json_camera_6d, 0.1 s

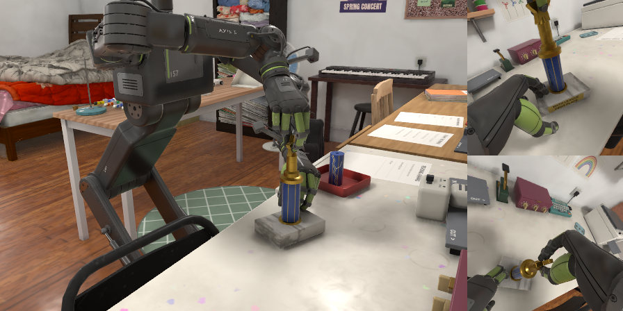R 125 -27 851, 3 95 32, 32 30 -90, 9, tips 8 36 123, 22 55 124, 9 65 127, -11 43 56, -22 42 51. L 137 113 972, -23 97 -12, -48 -1 88, 59, tips 15 -10 125, 24 -83 125, 7 -85 125, -10 -40 66, -21 -40 59. Base. Camera 1211, -2 -95 -32
{"right": {"position": [0.125, -0.027, 0.851], "rotation": [0.949, -0.126, 0.291, 0.315, 0.297, -0.901], "gripper": 0.009, "thumb": [0.008, 0.036, 0.123], "index": [0.022, 0.055, 0.124], "middle": [0.009, 0.065, 0.127], "ring": [-0.011, 0.043, 0.056], "little": [-0.022, 0.042, 0.051]}, "left": {"position": [0.137, 0.113, 0.972], "rotation": [-0.845, -0.259, -0.467, -0.482, -0.010, 0.876], "gripper": 0.059, "thumb": [0.015, -0.010, 0.125], "index": [0.024, -0.083, 0.125], "middle": [0.007, -0.085, 0.125], "ring": [-0.010, -0.040, 0.066], "little": [-0.021, -0.040, 0.059]}, "base": [0.000, 0.000, 0.000]}

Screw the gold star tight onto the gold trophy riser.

{"right": {"position": [0.125, -0.026, 0.851], "rotation": [0.949, -0.124, 0.290, 0.314, 0.301, -0.900], "gripper": 0.041, "thumb": [0.013, 0.018, 0.123], "index": [0.022, 0.073, 0.125], "middle": [0.007, 0.081, 0.125], "ring": [-0.011, 0.042, 0.060], "little": [-0.022, 0.041, 0.054]}, "left": {"position": [0.138, 0.118, 0.975], "rotation": [-0.843, -0.254, -0.474, -0.484, -0.025, 0.874], "gripper": 0.057, "thumb": [0.015, -0.010, 0.125], "index": [0.023, -0.084, 0.125], "middle": [0.006, -0.081, 0.126], "ring": [-0.010, -0.040, 0.066], "little": [-0.021, -0.040, 0.059]}, "base": [0.000, 0.000, 0.000]}
